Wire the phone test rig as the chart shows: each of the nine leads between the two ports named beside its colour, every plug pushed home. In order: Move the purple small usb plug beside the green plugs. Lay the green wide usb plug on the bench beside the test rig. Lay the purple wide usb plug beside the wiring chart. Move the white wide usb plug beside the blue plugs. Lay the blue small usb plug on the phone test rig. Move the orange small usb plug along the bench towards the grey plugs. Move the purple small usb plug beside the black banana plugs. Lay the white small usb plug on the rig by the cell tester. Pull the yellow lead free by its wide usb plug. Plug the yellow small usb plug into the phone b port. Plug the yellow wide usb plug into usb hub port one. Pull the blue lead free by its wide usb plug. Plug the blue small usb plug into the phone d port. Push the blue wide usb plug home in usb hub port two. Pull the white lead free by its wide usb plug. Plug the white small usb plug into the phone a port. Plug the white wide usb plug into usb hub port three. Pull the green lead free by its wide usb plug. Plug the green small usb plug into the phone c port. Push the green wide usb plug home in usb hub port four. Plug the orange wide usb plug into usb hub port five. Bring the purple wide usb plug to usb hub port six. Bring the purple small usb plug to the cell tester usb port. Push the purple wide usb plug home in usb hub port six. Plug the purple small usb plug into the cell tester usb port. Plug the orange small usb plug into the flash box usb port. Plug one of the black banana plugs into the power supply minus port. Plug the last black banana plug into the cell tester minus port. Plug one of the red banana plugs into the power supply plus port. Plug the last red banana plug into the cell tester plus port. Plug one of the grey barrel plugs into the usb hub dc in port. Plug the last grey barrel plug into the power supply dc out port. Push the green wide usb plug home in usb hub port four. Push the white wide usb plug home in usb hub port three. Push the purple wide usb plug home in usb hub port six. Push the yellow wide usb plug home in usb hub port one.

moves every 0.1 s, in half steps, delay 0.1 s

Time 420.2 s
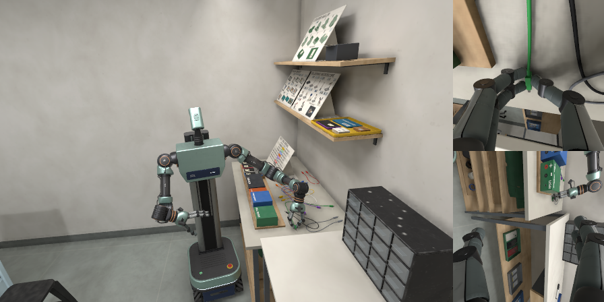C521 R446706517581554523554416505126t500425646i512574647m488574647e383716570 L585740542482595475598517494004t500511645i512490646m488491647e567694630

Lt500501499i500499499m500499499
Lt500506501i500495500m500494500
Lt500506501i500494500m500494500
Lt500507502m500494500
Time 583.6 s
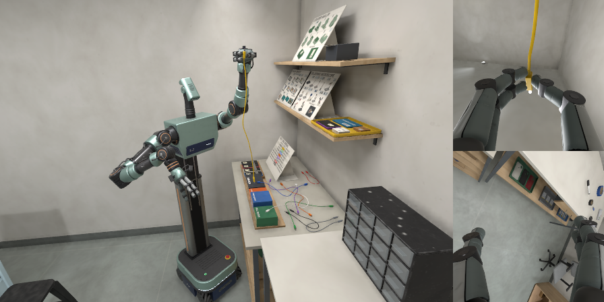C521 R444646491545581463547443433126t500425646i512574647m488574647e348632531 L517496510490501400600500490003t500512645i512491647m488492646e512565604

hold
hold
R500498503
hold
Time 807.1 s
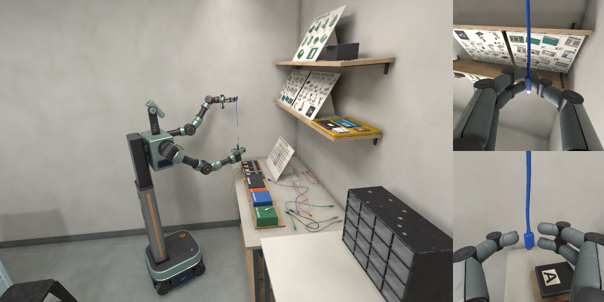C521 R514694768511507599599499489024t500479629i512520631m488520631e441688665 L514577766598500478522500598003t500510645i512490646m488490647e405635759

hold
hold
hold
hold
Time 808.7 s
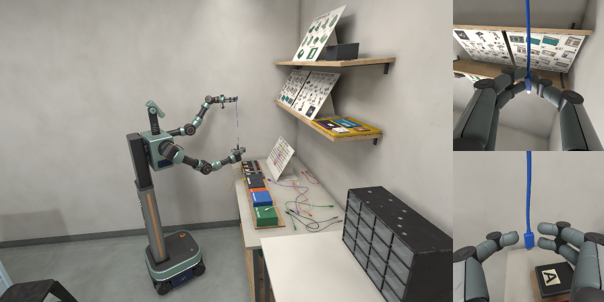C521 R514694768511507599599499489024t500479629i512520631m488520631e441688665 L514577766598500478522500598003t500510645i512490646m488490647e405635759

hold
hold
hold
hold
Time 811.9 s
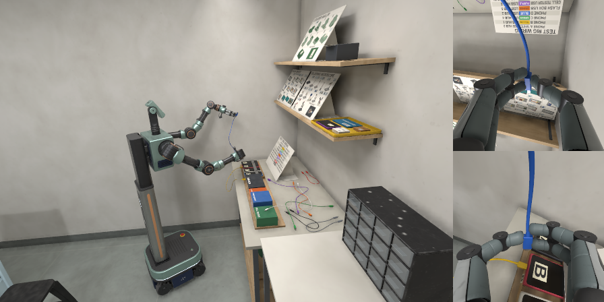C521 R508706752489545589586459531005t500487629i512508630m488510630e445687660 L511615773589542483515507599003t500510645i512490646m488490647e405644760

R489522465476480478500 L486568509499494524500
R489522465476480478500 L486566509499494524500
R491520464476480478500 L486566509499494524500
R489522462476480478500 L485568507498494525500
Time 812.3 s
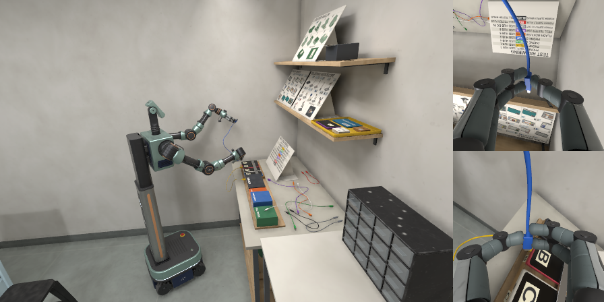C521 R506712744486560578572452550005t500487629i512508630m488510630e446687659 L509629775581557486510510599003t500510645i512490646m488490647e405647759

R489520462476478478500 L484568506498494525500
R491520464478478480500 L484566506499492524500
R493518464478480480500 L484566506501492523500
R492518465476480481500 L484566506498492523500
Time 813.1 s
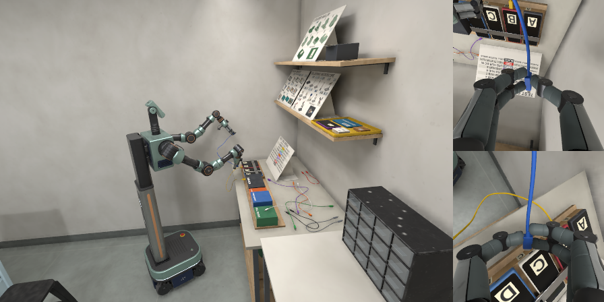C521 R504721728489586549537457583005t500487629i512508630m488510630e444689660 L502659778559581493494513599003t500510645i512490646m488490647e405653757

R495512465476478481500 L478566505501488523500
R494510468478478480500 L478562505501488520500
R496508467478478480500 L477566504501488520500
R496508467476478481500 L477564504502488522500
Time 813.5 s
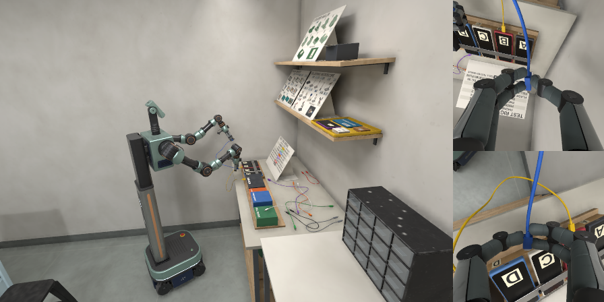C521 R503724721495594533517468593005t500487629i512508630m488510630e441691661 L498674779546589498484511598003t500510645i512490646m488490647e404657755

R497506466475478479500 L475566505502488522500
R497504466476478481500 L475564505504488520500
R497504466476478481500 L473566505507488520500
R500504469477478482500 L473562505508488519500
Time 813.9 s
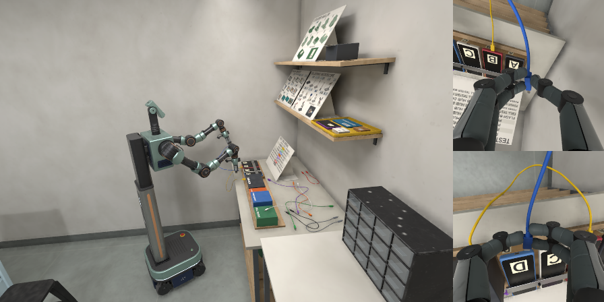C521 R503726713505598517498483599005t500487629i512508630m488510630e437693663 L493688781532595503474505596003t500510645i512490646m488490647e404660753

R504518476483484486500 L473564505507486518500
R507532486488490492500 L473566505507486518500
R511544494 L471564506510486518500
R513546497 L471560506511488517500
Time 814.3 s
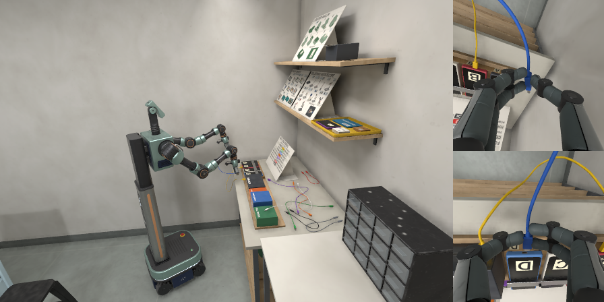C521 R505731709512599507486495599005t500487629i512508630m488510630e434695664 L487702782518598511464496593003t500510645i512490646m488490647e404663751

R509530498 L481534503508492509500
L492510499
L494498499500500500500
hold
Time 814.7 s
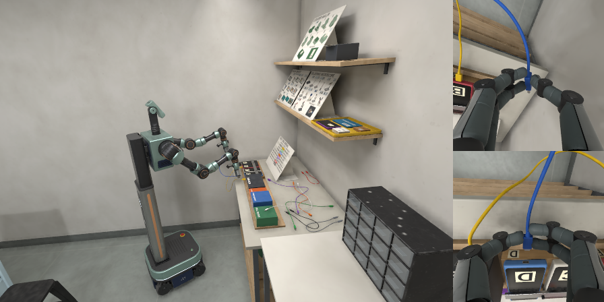C521 R507736709512599506487495599005t500487629i512508630m488510630e434695663 L485709783511598516460490591003t500510645i512490646m488490647e403666749

hold
hold
hold
R498498501
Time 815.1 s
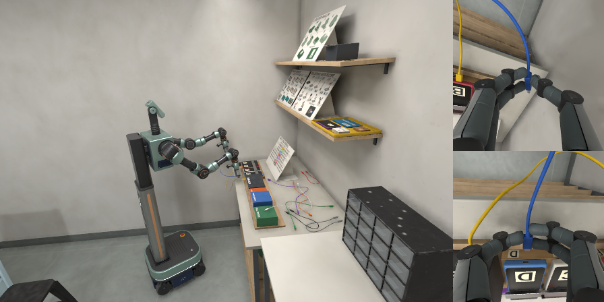C521 R507736709512599506487495599005t500487629i512508630m488510630e434695663 L485709783511598515461490591003t500510645i512490646m488490647e403666749

hold
hold
hold
R510498499499500498500
R522500498497500497500
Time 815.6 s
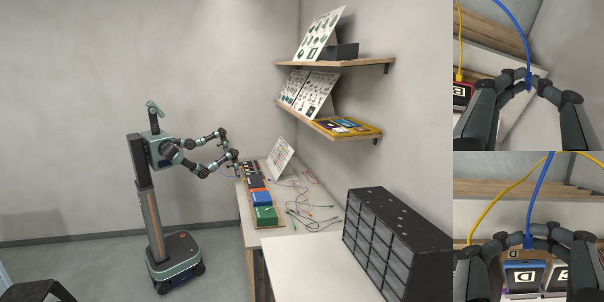C521 R507736709512599506487495599005t500487629i512508630m488510630e434695663 L485709783511598516461490591003t500510645i512490646m488490647e403666749

R529498497498500494500
R526498497498500494500
R514498498
R504498499
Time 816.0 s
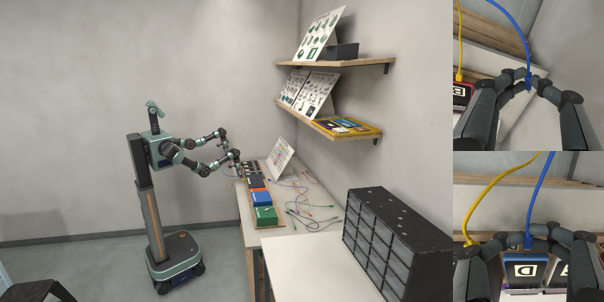C521 R512737709515599505487497599005t500487629i512508630m488510630e437692663 L485709783511598516461490591003t500510645i512490646m488490647e403666749

hold
hold
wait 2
R500498497498500501500
R503498497
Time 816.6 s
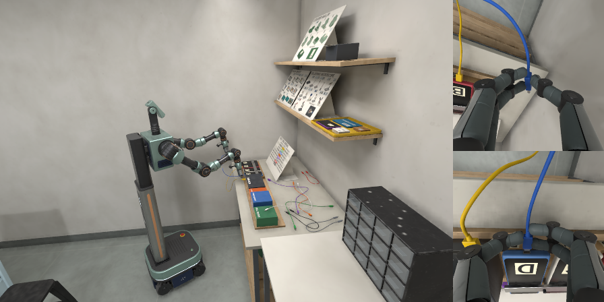C521 R513737709515599504487498599005t500487629i512508630m488510630e438692663 L485709783511598515461490591003t500510645i512490646m488490647e403666749

R506496498
R506498501
R503498500
R503500500
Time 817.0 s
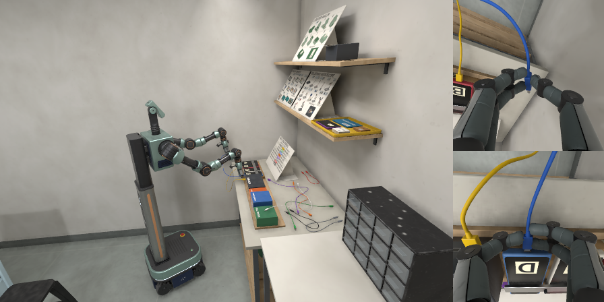C521 R515737708515599504487498599005t500487629i512508630m488510630e439691663 L484709783511598516461490591003t500510645i512490646m488490647e403666749

R504498499
R504494499
R507494499504500499500
R511496501507502499500
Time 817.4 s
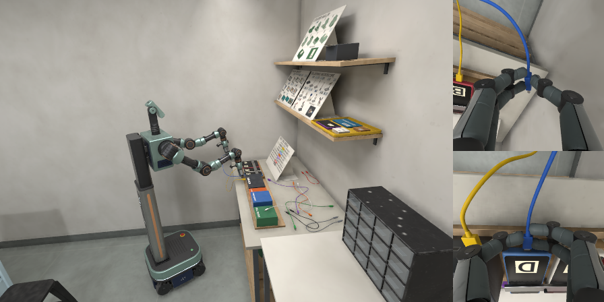C521 R515737708515599504487498599005t500487629i512508630m488510630e440690664 L484709783512598515461490591003t500510645i512490646m488490647e403666749

R514498498497500500500
R517496499486500499500
R514496498487500497500
hold
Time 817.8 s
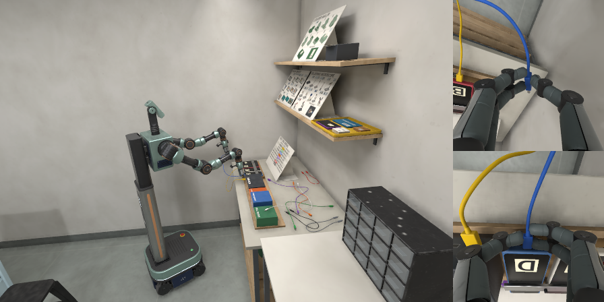C521 R516737709515599500487502599005t500487629i512508630m488510630e441688665 L484709783512598516461490591003t500510645i512490646m488490647e403666749

R507496499
R507496499500500500500
hold
hold
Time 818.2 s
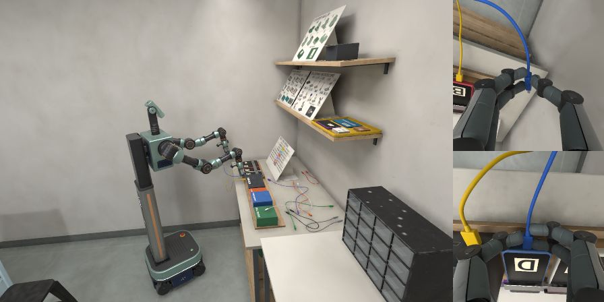C521 R516737709514599499487503599005t500487629i512508630m488510630e442687665 L484709783512598516461490591003t500510645i512490646m488490647e403666749

hold
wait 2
R500496497504500499500
R493498498510500499500
R493498498
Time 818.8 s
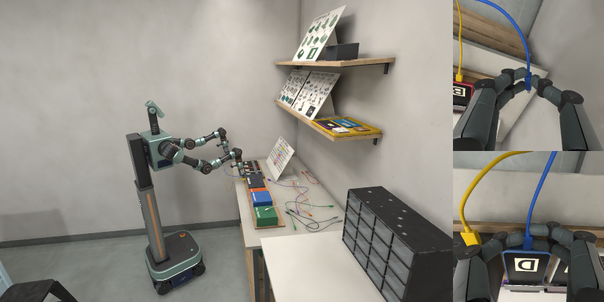C521 R516737709515599501487501599005t500487629i512508630m488510630e441688665 L484709783512598515461490591003t500510645i512490646m488490647e403666749

hold
hold
hold
hold
hold
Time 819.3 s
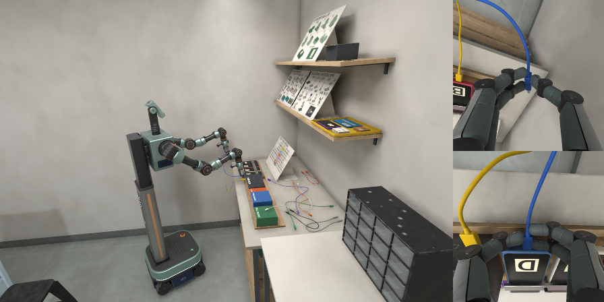C521 R516737709515599503487499599005t500487629i512508630m488510630e441689664 L485709783511598515461490591003t500510645i512490646m488490647e403666749

hold
hold
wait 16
R496496498t500508495i500495497m500494496 L493498498501500502500
R496492498t500501499i500503500m500501499 L492498499501498504500
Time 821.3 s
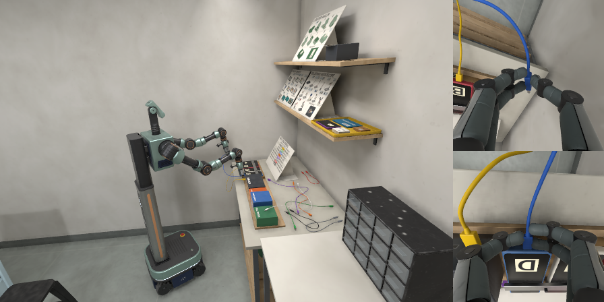C521 R516737709515599503487499599005t500487629i512508630m488510630e441689664 L485709783511598516461490591003t500510645i512490646m488490647e403666749

R496486498t500495500i500509501m500507500 L492498499
R494474499t500494500i500510501m500508500 L492498499501498502500
R492462499t500494501i500509501m500507500 L490498501501498502500
R489450499t500497500i500504500m500503500 L492498499503498503500
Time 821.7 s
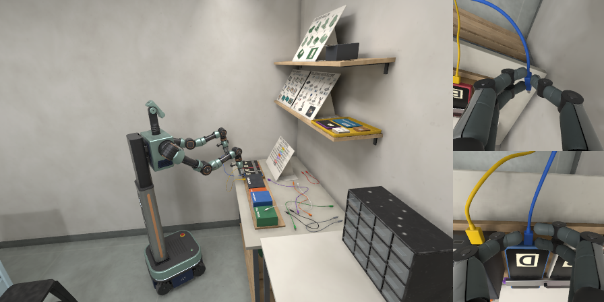C521 R516733708514599503487499599018t500482629i512516631m488517631e441689664 L484709783509598517460488591003t500510645i512490646m488490647e403665749

R486440499t500499500 L493498501
R481434495502502496500 L493500498503500503500
R475432489505502491500 L492500499
R466438478511502485500 L492498499500498503500
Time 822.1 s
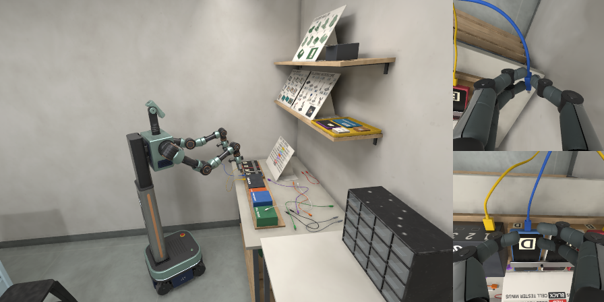C521 R513721708517598504488498599022t500480629i512519631m488519631e440689665 L483709784506598518459486590003t500510645i512490646m488490647e403665749

R459448469516502479500 L492496499500498503500
R450450458519504473500 L492496499503498503500
R442448452519504473500
R455462465513502481500
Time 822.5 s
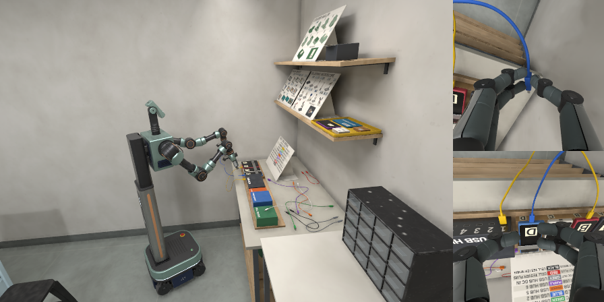C521 R504709701533593516488487599022t500480629i512519631m488519631e430699660 L482709784504598519458484590003t500510645i512490646m488490647e404664749

hold
hold
hold
hold
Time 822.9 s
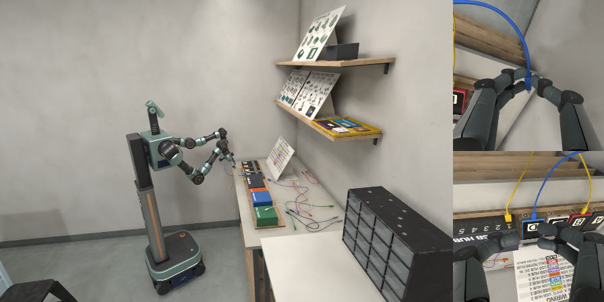C521 R501706698538590519488484598022t500480629i512519631m488519631e425704657 L482709784504598519458484590003t500510645i512490646m488490647e404664749

R496496498
L492496496
L493496495
hold
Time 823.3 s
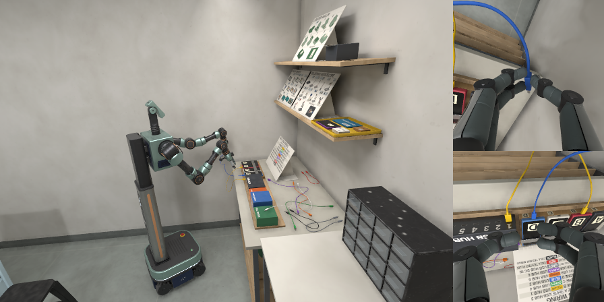C521 R500706698538590519488484598022t500480629i512519631m488519631e425704657 L481709783504598519458484590003t500510645i512490646m488490647e404665749

L496498498
hold
hold
hold
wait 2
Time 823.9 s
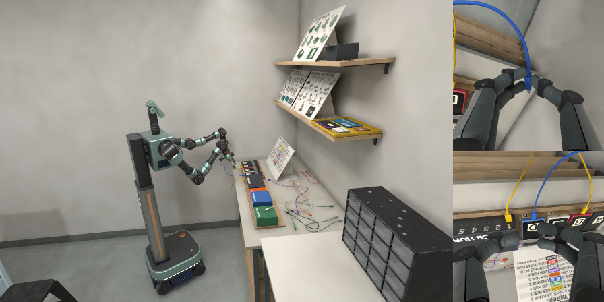C521 R501706698538590519488484598022t500480629i512519631m488519631e425704657 L481709783504598519458484590003t500510645i512490646m488490647e404665748

B500499499
B500494491
R499498498 B500485477
L499496496501500502500 B499473460
B498464447
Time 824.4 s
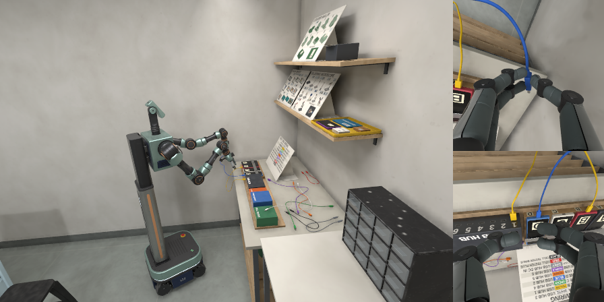C521 R502706692539590517491485598022t500480629i512519631m488519631e426704653 L485709778505598518461485591003t500510645i512490646m488490647e407665744

B497457437
L498496491 B496453430
B496453430
B496457434
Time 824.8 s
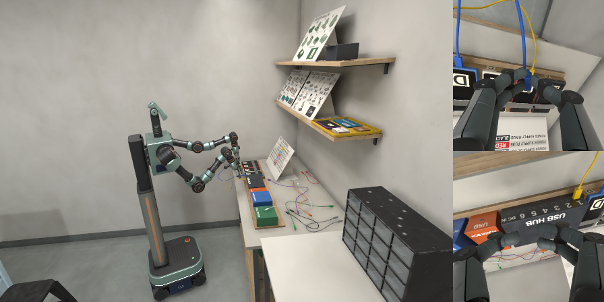C521 R512707647541591511509484598022t500480629i512519631m488519631e428704623 L510709734507598518478484596003t500510645i512490646m488490647e427664716

B497462442
B498470453
B499479468
B499490485
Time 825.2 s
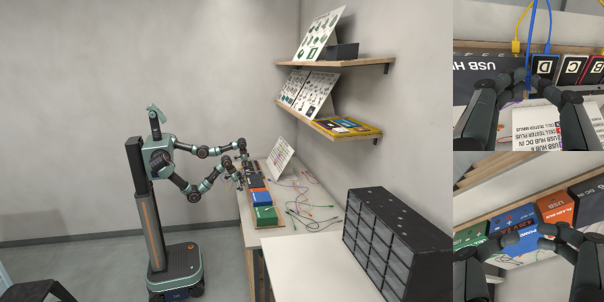C521 R511706604542590504525484595022t500480629i512519631m488519631e426704595 L525709690510598517494483598003t500510645i512490646m488490647e440665687

hold
hold
hold
hold
